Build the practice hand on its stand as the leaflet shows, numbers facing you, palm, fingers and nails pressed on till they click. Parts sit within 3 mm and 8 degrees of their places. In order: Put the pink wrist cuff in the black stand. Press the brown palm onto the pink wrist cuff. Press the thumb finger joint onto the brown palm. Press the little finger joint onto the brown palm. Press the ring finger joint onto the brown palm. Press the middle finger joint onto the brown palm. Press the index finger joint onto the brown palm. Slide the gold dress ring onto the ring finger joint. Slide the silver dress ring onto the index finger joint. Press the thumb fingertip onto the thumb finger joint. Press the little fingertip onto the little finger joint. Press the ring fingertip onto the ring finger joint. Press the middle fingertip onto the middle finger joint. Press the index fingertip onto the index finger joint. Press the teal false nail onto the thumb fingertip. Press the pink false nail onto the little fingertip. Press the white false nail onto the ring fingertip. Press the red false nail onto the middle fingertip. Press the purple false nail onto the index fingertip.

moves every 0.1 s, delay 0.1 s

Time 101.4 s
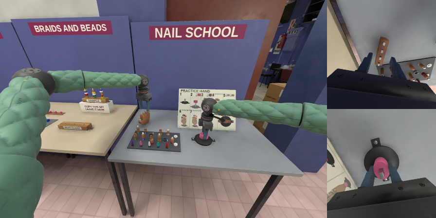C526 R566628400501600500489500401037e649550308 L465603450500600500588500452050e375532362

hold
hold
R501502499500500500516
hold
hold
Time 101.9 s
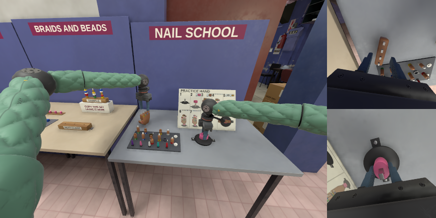C526 R566629401501600500489500401037e649551309 L465603450500600500588500452050e376532362

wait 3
R500500499
hold
hold
R503488498 L500509499
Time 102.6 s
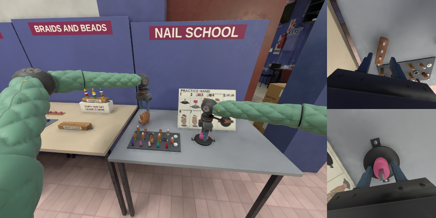C526 R566629400501600500489500401053e649551308 L465603450500600500588500452050e375532362

R509476496 L500518500500500501500e507504506
R523469492 L500525499e508506507
R537469487 L501527499e506509506
R546470484 L501527498e505512506
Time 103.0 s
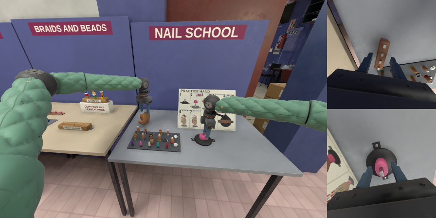C526 R570621399501600500489500401053e652547305 L465610450499600500588500452050e377534363

R546471483 L501522499e506509506
R547473484 L500516499
R547476484 L500509499500500500460
R549477483e521492469 L500504499500500500460
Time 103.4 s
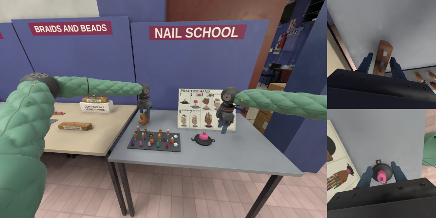C526 R590608393501600500489500401053e664542291 L465620451500600500588500452050e377537365

R549478483 L500501499500500500460
R550477483 L500500499500500500461
R548480483
R547482484
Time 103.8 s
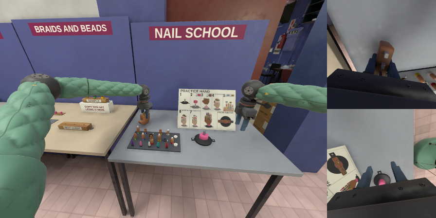C526 R613597385501600500489500401053e675539273 L465621451500600500588500452028e377538365

R540486486500500501500e512498476
R529492490
R517498493
R506502497500500499500
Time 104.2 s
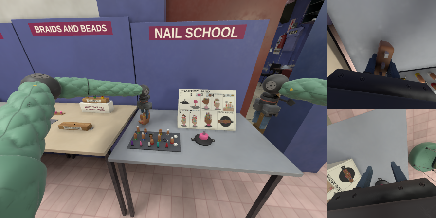C526 R628592381499600500489500401053e679538265 L465621451500600500588500452028e377538365

hold
hold
R500500498
hold
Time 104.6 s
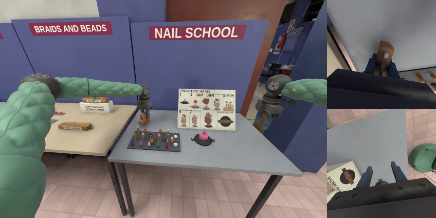C526 R629592380500600500489500401053e680539264 L465621451500600500588500452028e377538365

hold
hold
L499500499
hold
hold
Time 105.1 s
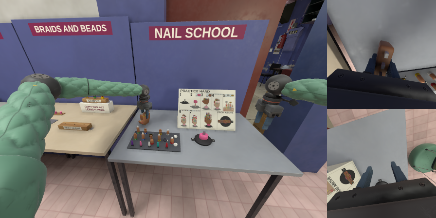C526 R629592380500600500489500401053e680539264 L465621451500600500588500452028e377538365

hold
L503488497
L509476495500501500500
L525471490501505500500e514487505
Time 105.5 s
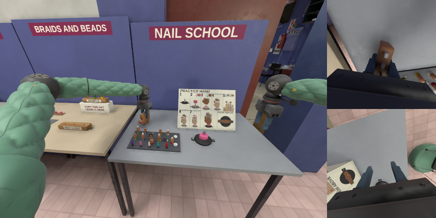C526 R629592380500600500489500401053e680539264 L465619450500600500588500452028e377537365

L540474484500510500500e522486509
L548478480500513500500e527488512
L551483479500516500500e530490513
L550486479500517500500e531492513
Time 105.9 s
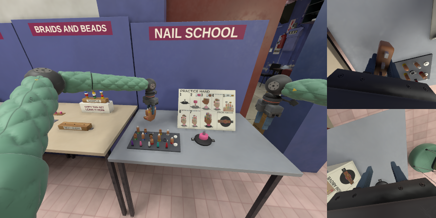C526 R629593380500600500489500401053e680539264 L480608445500600500581500441028e383532367

L551487479500518500500e533492513
L551489479500519500500e535493513
L551490479500520500500e536495513
L552491478499520500500e538496513
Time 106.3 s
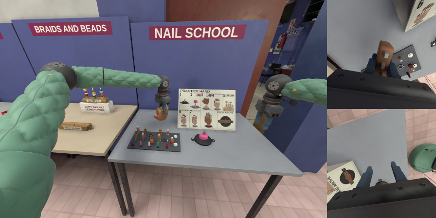C526 R629592380500600500489500401053e679539264 L502603436499600500562501421028e395527371

L551492479499520500500e539496512
L552492479500520499500e540497511
L551493479500519499500e541498510
L552493478500519500500e544499510
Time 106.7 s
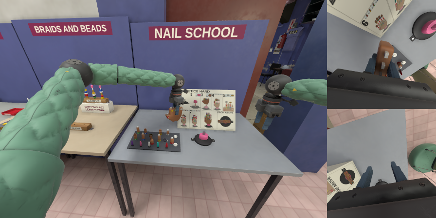C526 R629593380500600500489500401053e679539264 L527599426500600500532500405028e415524377

L551495478500519500500e545500509
L552496478500518500500e545500507
L551497479500516500500e547502506
L549499480500515499500e546503505
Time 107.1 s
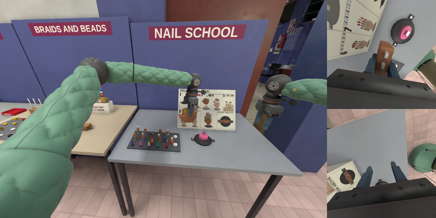C526 R629593380500600500489500401053e679539264 L546597418499600500508500400028e428523379

L544502482500512499500e541505504
L529504488500507499500e530506503
L514505493
L504503497
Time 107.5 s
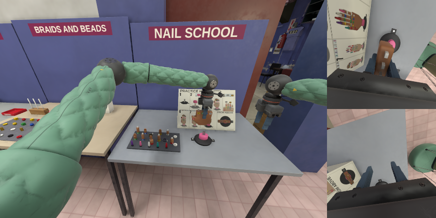C526 R629593380500600500489500401053e679539264 L565598411499600499491499400028e444524380

hold
hold
hold
hold
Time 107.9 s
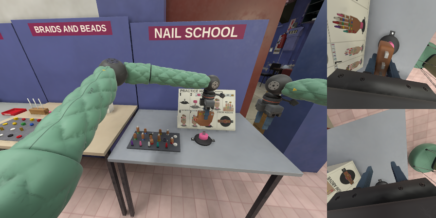C526 R629592380500600500489500401053e679539264 L566598410500600499491499400028e445524381

hold
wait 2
L498500500
L497500500
hold
